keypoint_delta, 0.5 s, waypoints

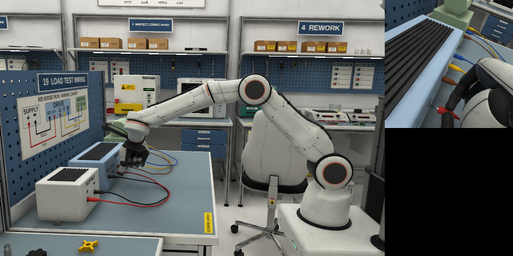R -280 420 1145, -30 95 1, 3 0 100, 0, tips 26 53 155, 26 78 157, 9 64 89, -14 62 79, -31 60 72. Base. Camera 467, 0 19 98, 100 -2 0

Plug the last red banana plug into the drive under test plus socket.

R494499500500501501500501501t503512494i502490495m500500499r500499500l501500500 B500500500
